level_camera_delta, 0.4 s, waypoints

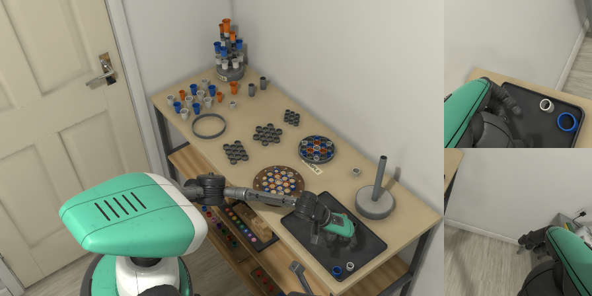R 188 1133 508, 0 100 0, 97 0 23, 96, tips 15 -12 123, 21 106 124, 4 106 125, -13 107 122, -28 104 102. L 256 1331 854, 3 100 -1, -100 3 3, 21, tips 15 -22 125, 15 -72 126, 6 -43 74, -10 -40 66, -21 -39 59. Base. Camera 1395, -6 71 70, 100 8 0

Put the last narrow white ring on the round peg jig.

R500500500500500500500 L527521461500508499499t500500500i500501500m499500500r500500499l501500500 B500500500
